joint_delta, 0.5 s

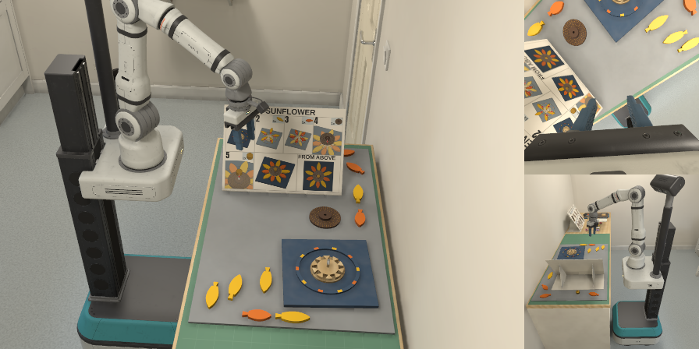R joints 26 0 117 4 58 3, 428 -167 334, 11 1 -99, -52 -85 -6, 50. Torso joints 518. Base. Camera 550 -1638 1339, -4 79 -61, 100 6 1

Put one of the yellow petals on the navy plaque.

R642603488499431564500 B500500500
